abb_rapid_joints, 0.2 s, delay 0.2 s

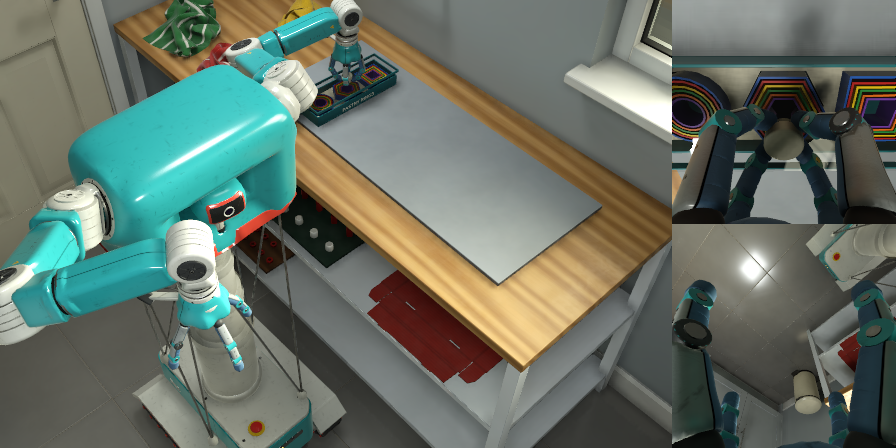R joints 108 66 -71 96 -64 105 148, 431 -241 387, 0 0 -100, 0 100 0, 126, tips 0 -73 123, 72 0 123, 0 72 123, -72 0 123. L joints -62 20 78 101 -112 101 61, -201 644 78, 0 1 -100, -67 74 0, 20, tips 0 17 121, 17 0 121, 0 -17 121, -17 0 121. Torso joints 417. Base. Camera 1107 -562 1459, -50 44 -75, 67 74 -2
T_ROB_R: MoveAbsJ [108.1,66.4,-70.5,96.4,-63.7,105.3,147.9], vmax, fine, tool0;
T_ROB_R: g_MoveTo 126.1;
T_ROB_R: Set_thumb [0.0,-72.6,123.2];
T_ROB_R: Set_index [72.4,0.0,123.3];
T_ROB_R: Set_middle [0.0,72.4,123.3];
T_ROB_R: Set_ring [-72.4,0.0,123.3];
T_ROB_L: MoveAbsJ [-62.4,19.9,77.9,101.2,-112.0,101.3,60.8], vmax, fine, tool0;
T_ROB_L: g_MoveTo 20.4;
T_ROB_L: Set_thumb [0.0,17.2,121.3];
T_ROB_L: Set_index [16.8,0.0,121.2];
T_ROB_L: Set_middle [0.0,-16.6,121.0];
T_ROB_L: Set_ring [-16.6,0.0,121.1];
Set_torso [417.0];
Set_base [0.0,0.0,0.0];

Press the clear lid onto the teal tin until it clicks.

T_ROB_R: MoveAbsJ [108.0,66.4,-70.5,96.4,-63.7,105.3,147.8], vmax, fine, tool0;
T_ROB_R: Set_thumb [0.0,-72.5,123.2];
T_ROB_L: MoveAbsJ [-62.5,19.2,77.0,103.8,-113.9,101.0,62.6], vmax, fine, tool0;
T_ROB_L: g_MoveTo 5.6;
T_ROB_L: Set_thumb [0.0,2.8,113.4];
T_ROB_L: Set_index [-3.2,2.0,109.2];
T_ROB_L: Set_middle [0.0,2.5,111.0];
T_ROB_L: Set_ring [3.4,2.0,109.1];
Set_base [0.2,0.0,0.0];
